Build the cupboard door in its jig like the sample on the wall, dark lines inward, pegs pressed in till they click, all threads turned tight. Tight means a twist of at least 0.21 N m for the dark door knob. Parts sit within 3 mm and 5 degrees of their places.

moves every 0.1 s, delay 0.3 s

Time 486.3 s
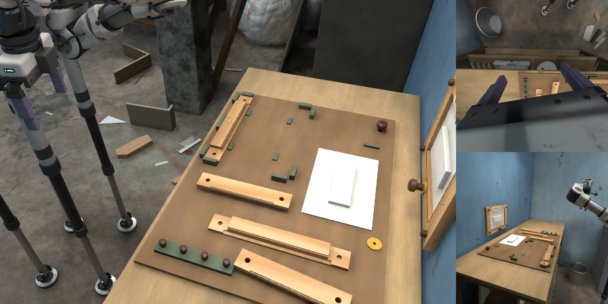C542 R409607401500600500510500600110e461577470

hold
B501499500
B502495500
B505489500
B507482500
B510477500
B512473500
B514469500
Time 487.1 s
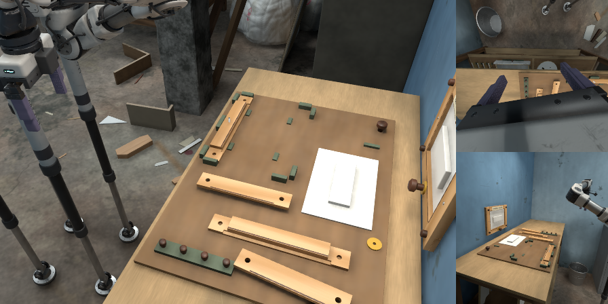C542 R410607398500600500510500600110e462577465

B515465500
B517461500
B518459500
B519457500
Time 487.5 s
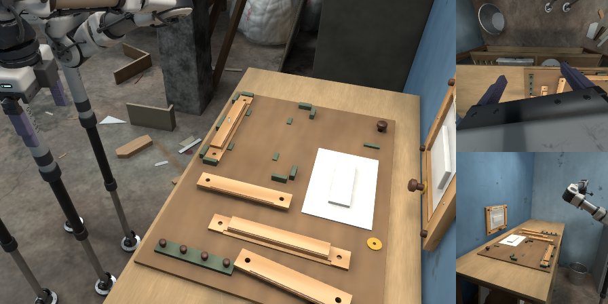C542 R414607385500600500510500600110e467577452

B519456500
B519456500
B519457500
B518458500
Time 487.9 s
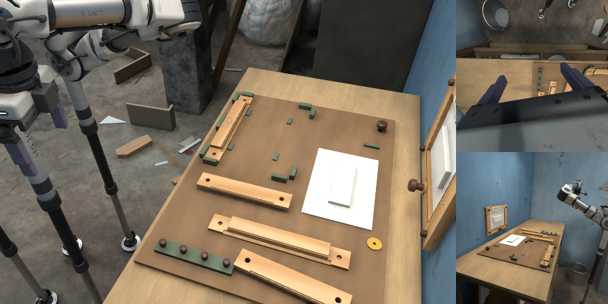C542 R420607367500600500510500600110e473577434

B517460500
B516463500
B515467500
B513471501
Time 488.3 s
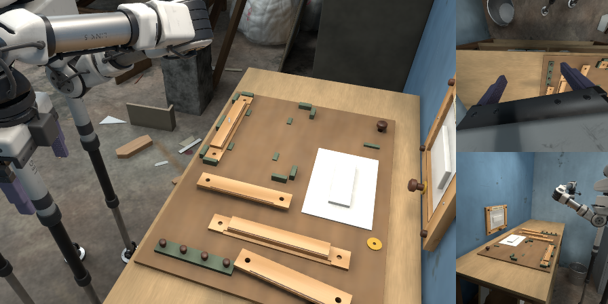C542 R426607348500600500510500600110e479577415

B511475501
B509480500
B506485499
B504491500
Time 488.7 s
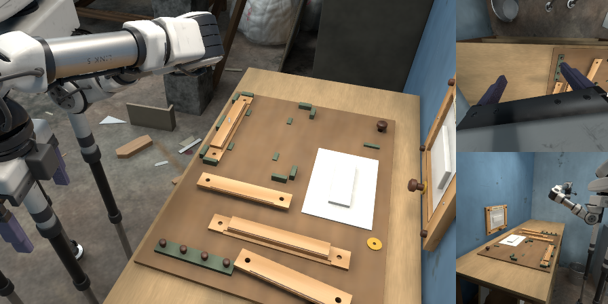C542 R431607333500600500510500600110e483577402

hold
hold
hold
hold
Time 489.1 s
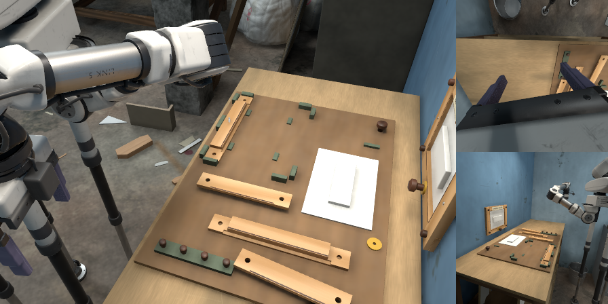C542 R432607328500600500510500600110e485577398

hold
hold
R501500501500499500460
R503502502500497500460
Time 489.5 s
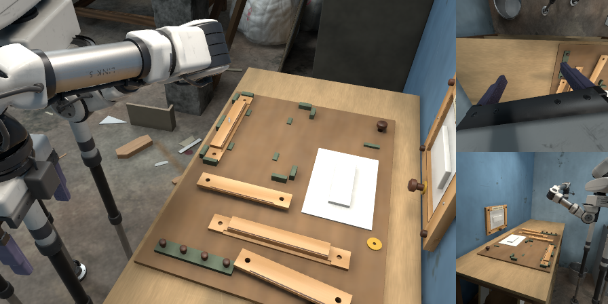C542 R432607329500600500510500600110e485577398

R508505504500493500460
R516511509500485500500
R523516514500478500460
R531521518500471500471
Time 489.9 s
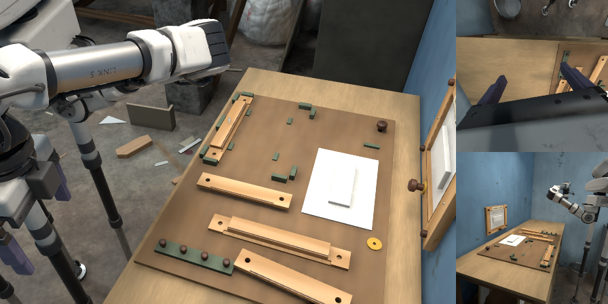C542 R433608329500600500507500600106e485577399

R537525521500465500500
R541527522500462500500
R542527523500461500500e512513541
R541527523500461500500e513521537
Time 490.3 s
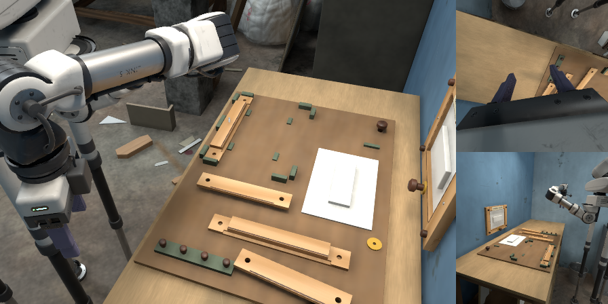C542 R444615335500600500472500596065e491579413

R541527523500461500500
R541527523500461500500
R541527523500461500500
R541527523500461500500
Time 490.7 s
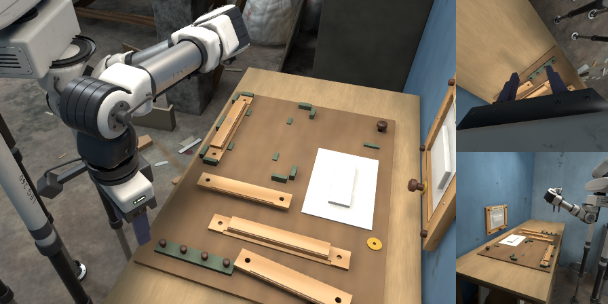C542 R462627344500600500424500565055e495585430

R542528523500461500500
R541528523500461500500
R541527523500461500500
R541527523500461500500
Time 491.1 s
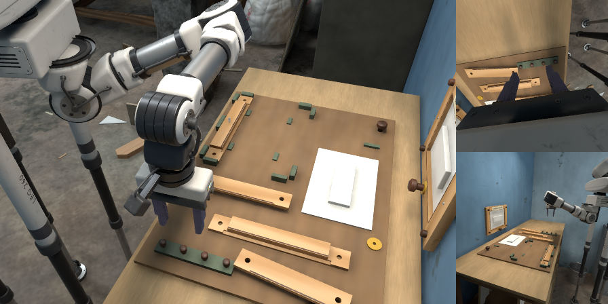C542 R480638354500600500401500514055e495587445

R542527523501461499500
R541527522501461499500
R541527522500461500500
R538526521500464500500
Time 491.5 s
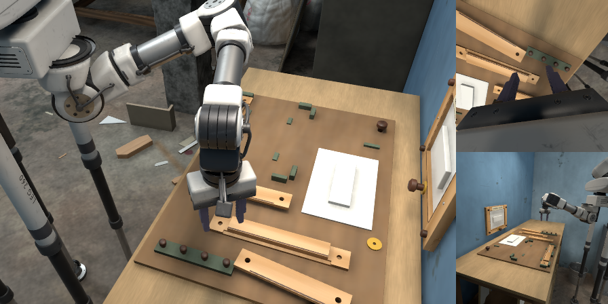C542 R497650363500600500409500458055e493589455

R534524519500468499500
R526523514500475499500
R519523510500482500500
R511520506500490500500
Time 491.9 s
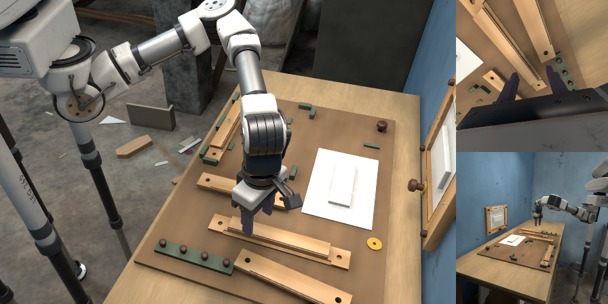C542 R514661372500600501444500417055e493592460

R504515502500496499500
R501508500500499499500
hold
hold
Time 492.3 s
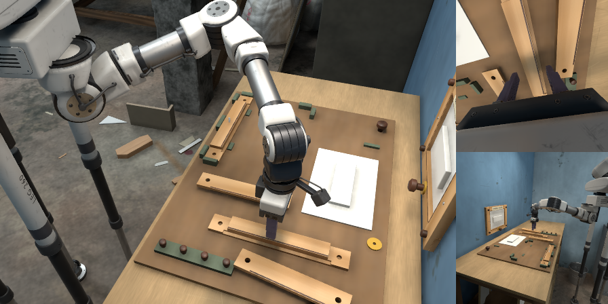C542 R522671376500600501465501406055e493595461

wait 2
R502505500
R504511501
R504519501500499500500
R503522500
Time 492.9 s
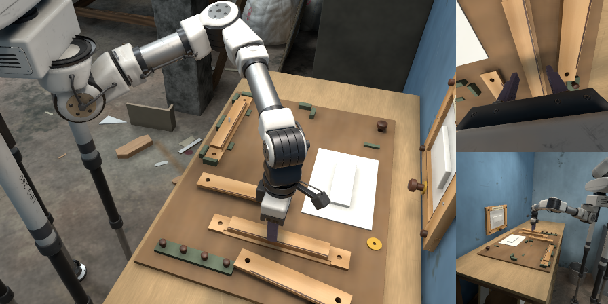C542 R522671376501600501466501406055e494596461

R501519499
R500513500500500500469
R500506500
R500503500
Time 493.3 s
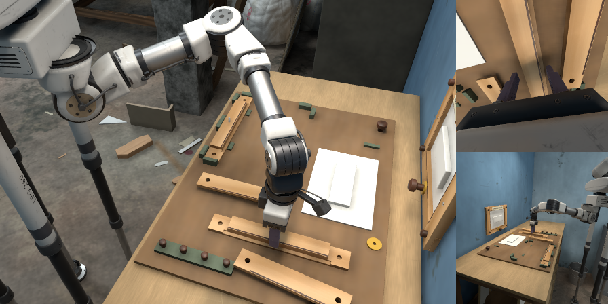C542 R523679376500600501466501406055e495600460

hold
hold
hold
hold
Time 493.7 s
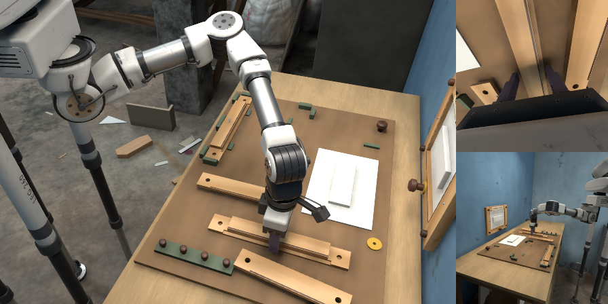C542 R523682376501600501466501406052e495601460

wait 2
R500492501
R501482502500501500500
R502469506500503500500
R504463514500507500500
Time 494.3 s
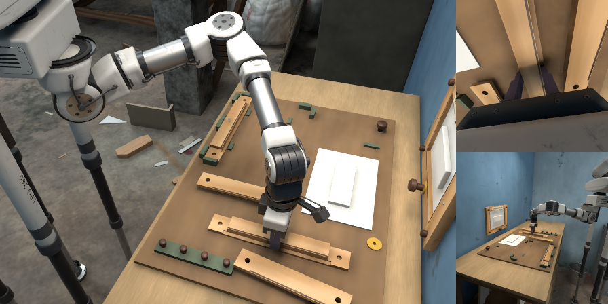C542 R523682376500600501466501406036e495601460

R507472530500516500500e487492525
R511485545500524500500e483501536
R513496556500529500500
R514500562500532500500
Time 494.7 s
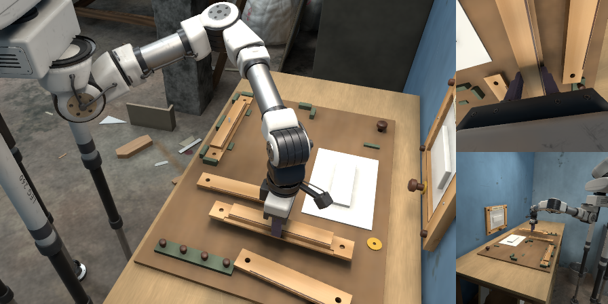C542 R524669380501600500459501409036e491595466

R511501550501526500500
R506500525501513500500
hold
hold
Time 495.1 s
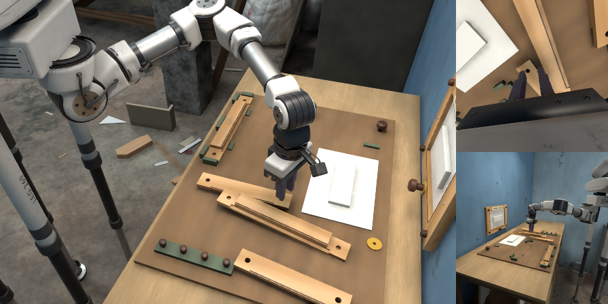C542 R530667406501600500423501436024e482598483

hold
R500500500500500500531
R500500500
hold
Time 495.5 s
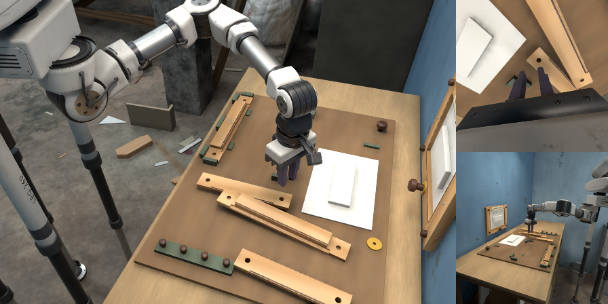C542 R531667407501600501421501438024e482598483

hold
hold
hold
hold
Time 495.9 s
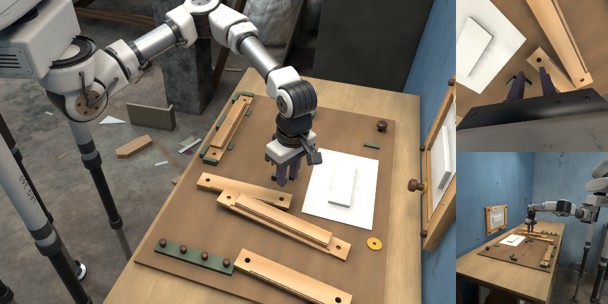C542 R531667407501600501421501439051e482598483

hold
R499501495501497501492
R497501488502492503500
R494503475503486503500
R492504466503481503500
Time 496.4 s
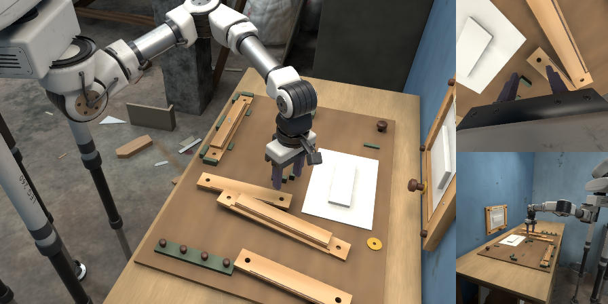C542 R531667407500600501421501438055e482598483

R492504464502479502500
R494503468501481501500
R496502476500486500500
R497501485500492500500
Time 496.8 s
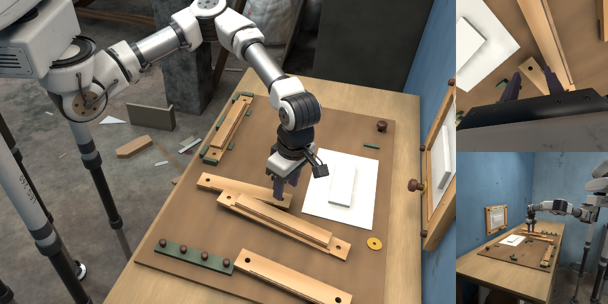C542 R528669396495600504437500422047e489597472

R498501493500496500500
hold
hold
hold
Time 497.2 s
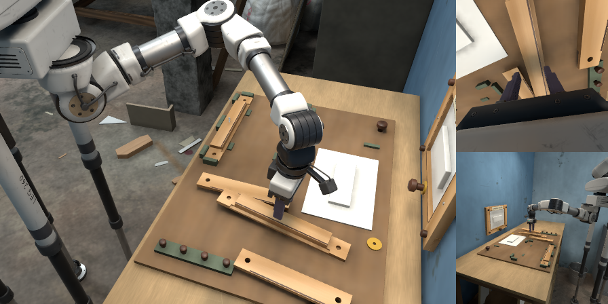C542 R526669387494600504452501412047e491596466

hold
R500505500
R500510500499500500500
R500517499
R500521499
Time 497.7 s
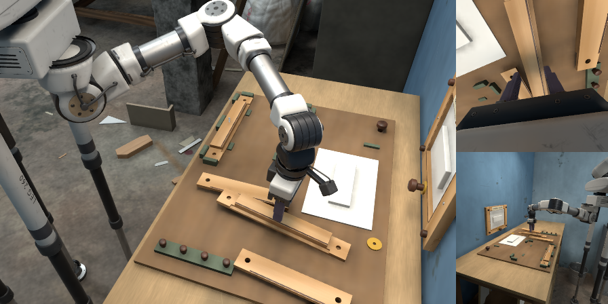C542 R526671387495600504452501412047e492597466

R500518499
R500511500500500500477
R500505500
R500503500
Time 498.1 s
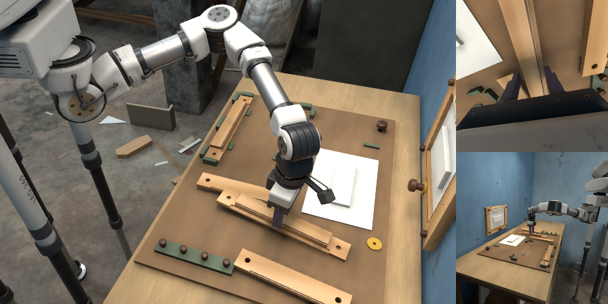C542 R526678387494600503452500412047e493601466

hold
hold
hold
hold
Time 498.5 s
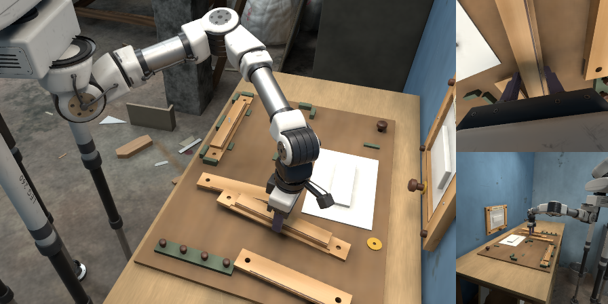C542 R526679387494600503452500412038e493601466

hold
R500492501
R500483502500501499500
R502473510499505499500
R505469521499511499500
R510478538499520499500
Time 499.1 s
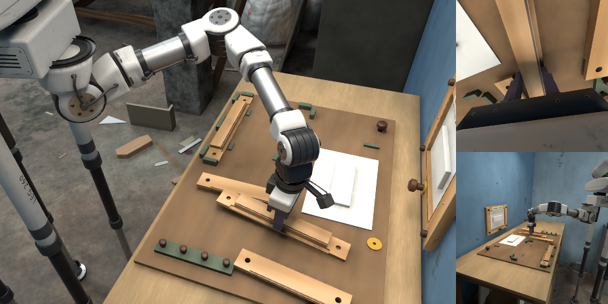C542 R526677387495600503452500412036e492600467

R512490551499527499500
R514498560499532499500
R515499563499534499500
R515500564499535499500
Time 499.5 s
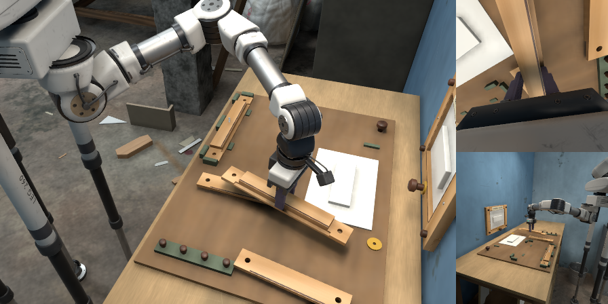C542 R529667398497600503434500424036e485597478

R515500565499535499500
R514500565499535499500
R514500564499534499500
R513500560500533500500
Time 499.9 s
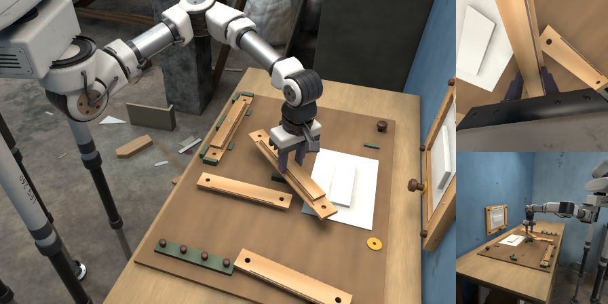C542 R535667425499600502407500465036e474600493

R512501555500530500500
R510508543500524500500
R507516531501517500500
R504518516501510500500
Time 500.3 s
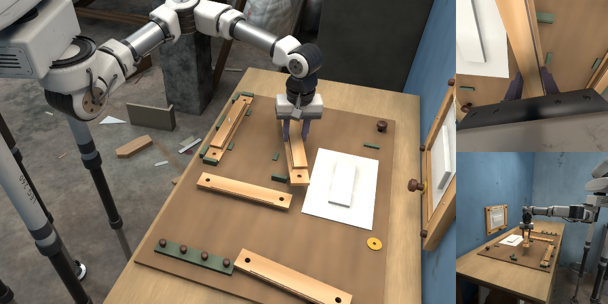C542 R541667451499600500401499512036e465604502

R501515506
R500508501
R500503500
hold
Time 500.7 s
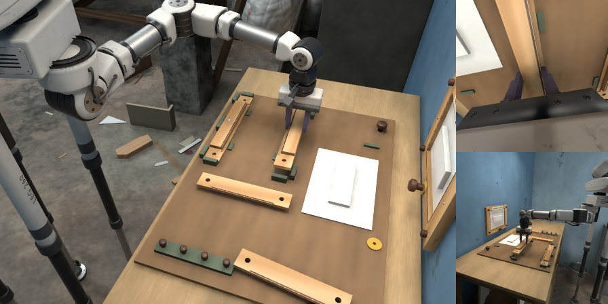C542 R544674462499600500406499533036e464608504

hold
hold
R500502500500501500500
R500504501
R500508500
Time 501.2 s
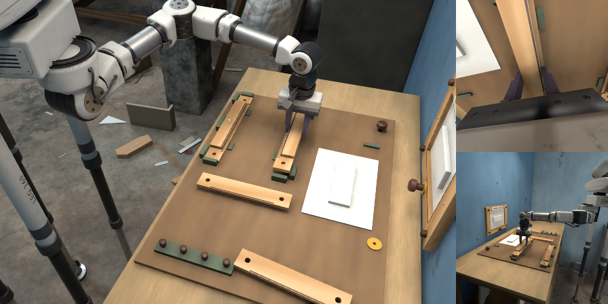C542 R544675462500600501406499533036e464609504

R500511500
R500512500
R500510500
R500506500
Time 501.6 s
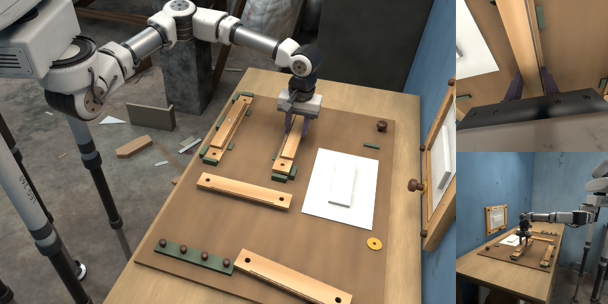C542 R544678463499600501406499534036e464611504

R500504500
hold
hold
R500500500500500500513
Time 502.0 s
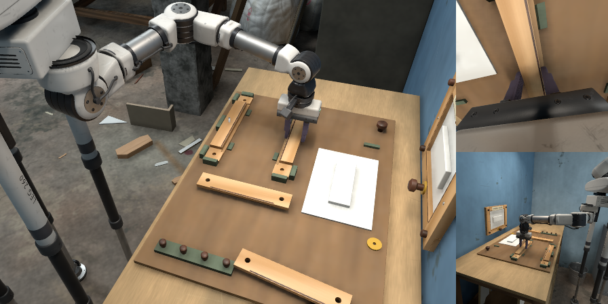C542 R544682463500600501406499534036e464612504

hold
hold
hold
hold
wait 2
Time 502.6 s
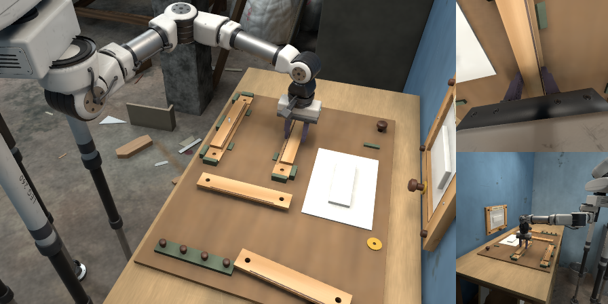C542 R544682463499600501406499534050e464612504

hold
R500493500
R501484499
R503471495
R507463488500500500520
R516470473
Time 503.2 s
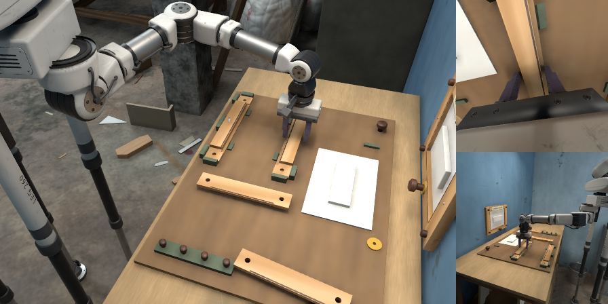C542 R544679463499600501406499534049e464611504

R525483458
R530495448
R532499445
R531501445
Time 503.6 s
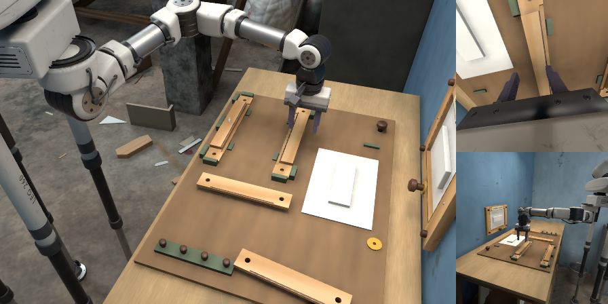C542 R552667449499600500406499534069e472605497

R530502446
R526506454
R521510463
R513513478
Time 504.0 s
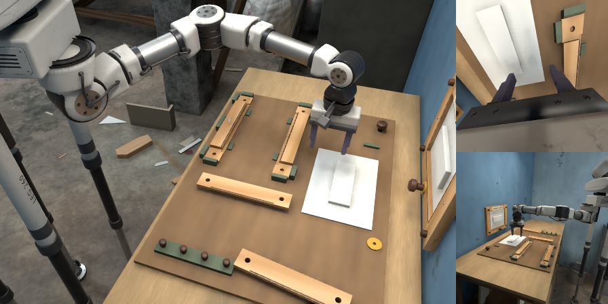C542 R564667426499600500406499534069e487607478

R506513490
R502508499
hold
R500500500
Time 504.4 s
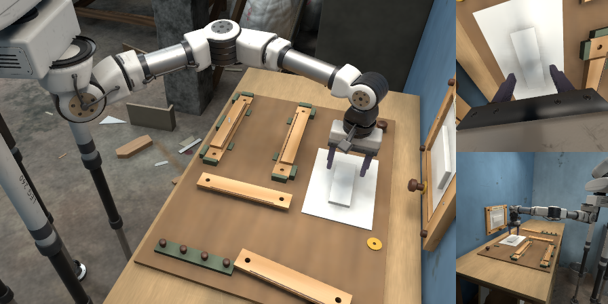C542 R569672418499600500406499534069e493610468

hold
hold
hold
R500505500
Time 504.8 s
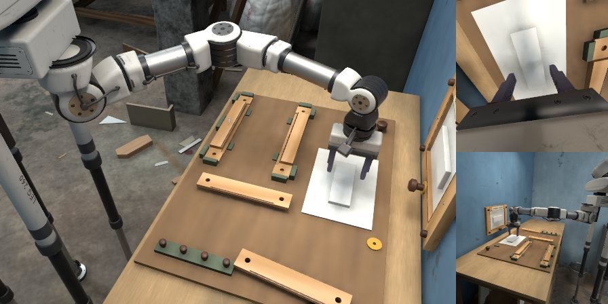C542 R569672418500600500406500534069e494610468

R499510500
R499517499
R499521499
R500518499
R500511499500499499470
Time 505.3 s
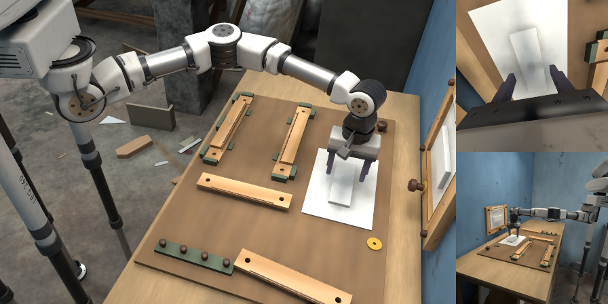C542 R569676418500600500406499534069e494612468

R500505499
R499503500500500500500
hold
R500500500
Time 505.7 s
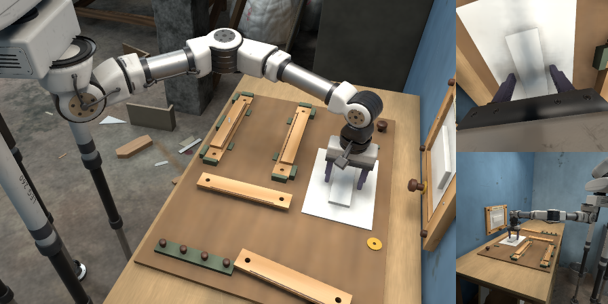C542 R569681417500600500406500533069e494615468

hold
hold
hold
hold
R500491500
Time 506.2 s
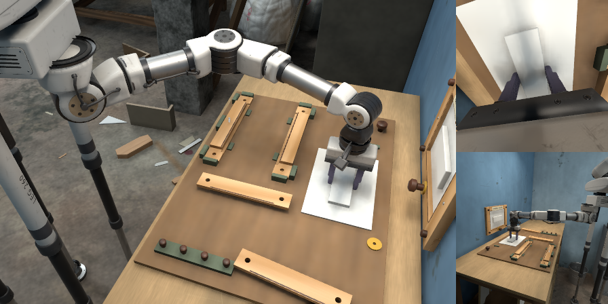C542 R569682417500600500406500533051e494615468

R499481501
R494468507500500499500
R486462517
R473471531499500499500
R460487543499500499500
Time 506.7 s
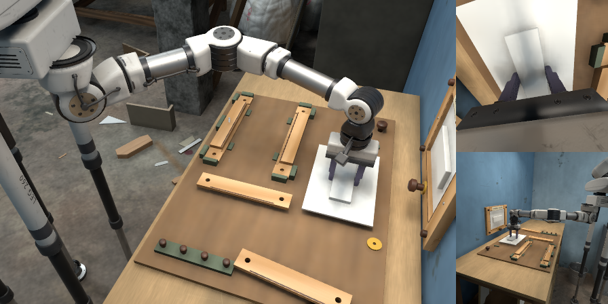C542 R568675418500600500406500534051e493611470

R454497550499500499500
R453499550499500499500e453500552
R453500550e448500548
R453500550500500500500
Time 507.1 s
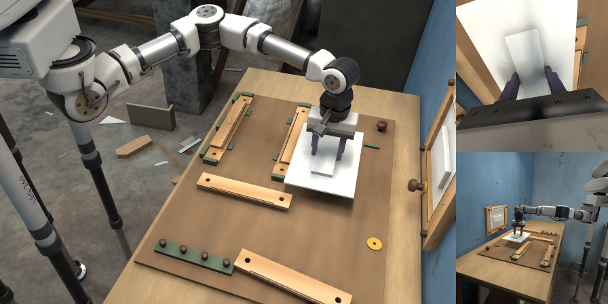C542 R554667435503600500406503534051e479605489

R453500551500500500500
R454501549
R460507543
R468513534500500500500
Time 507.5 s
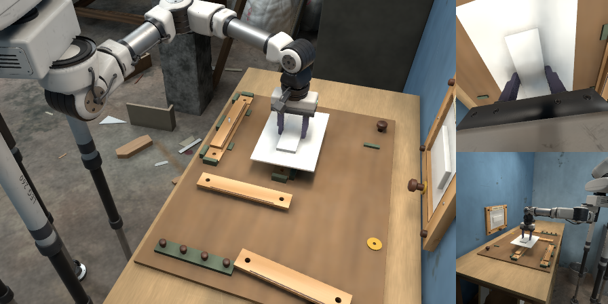C542 R534668456504600499406504534051e457605508

R481516520
R491515508
R498510502
hold
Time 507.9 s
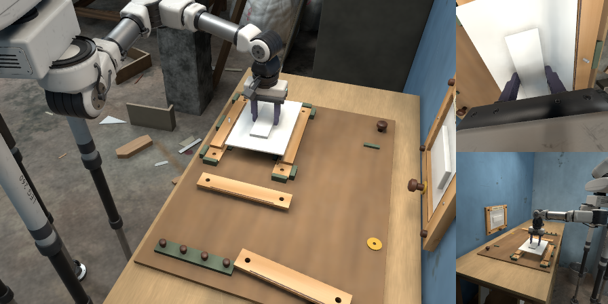C542 R521672470504600499406504534051e439607516

hold
hold
hold
R499502500
R499504500500500501500
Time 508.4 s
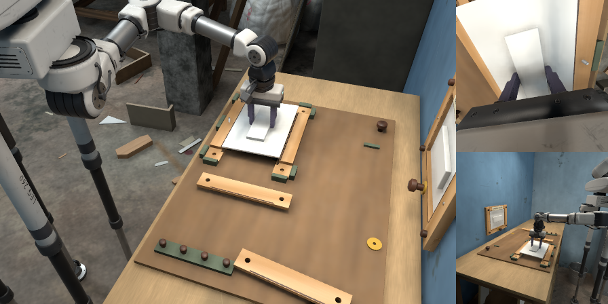C542 R521675471504600499406504534051e439608516

R499505500
R500505500
R499505500
R498504501500500501500
R499504501499500503500
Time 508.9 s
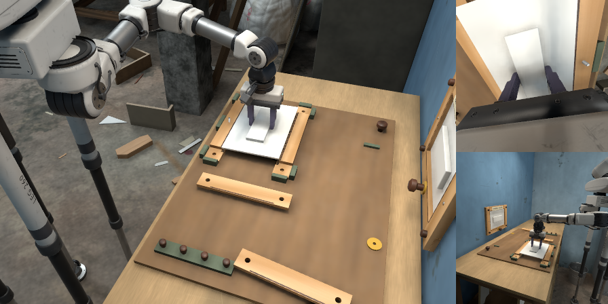C542 R520677471503600499406503534051e440609516

R500505500499500504500
R501505500500500503500
R501503501
R501502501501500500500
